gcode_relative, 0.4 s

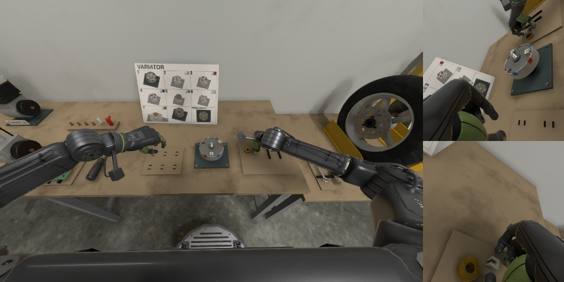R 495 -215 793, 1 1 -100, 98 -22 1, 17, tips 17 25 106, 17 69 108, 7 44 74, -10 40 66, -21 39 59. L 416 196 909, 30 -8 -95, -54 80 -24, 8, tips 15 -31 124, 15 -63 125, 6 -44 74, -10 -40 66, -21 -39 60. Base. Head -1 51. Camera 97 -1 1352, 62 -1 -78, -2 -100 0

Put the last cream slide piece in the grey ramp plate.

T1 G91 G1 X0.0 Y0.0 Z0.0 A0.0 B0.0 C0.0 S7.5
T1 M100 (thumb) 0.0 2.5 0.0
T1 M100 (index) 0.6 -6.6 0.1
T2 G91 G1 X0.0 Y0.0 Z0.0 A0.0 B0.0 C0.0 S7.8
